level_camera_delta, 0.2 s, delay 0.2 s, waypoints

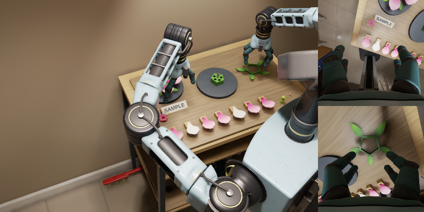R 410 1038 1133, 1 100 -1, 97 -1 -24, 66, tips 19 -41 131, 19 41 131, -19 41 131, -19 -41 131. L 47 876 823, 0 100 0, 74 0 67, 112, tips 19 66 131, 19 -66 131, -19 -66 131, -19 66 131. Base. Camera 1132, -1 76 65, 100 1 0

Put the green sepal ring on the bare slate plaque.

R500525503501496501500t500500500i500500500m500500500r500500500 L500500499500500500500 B500500500
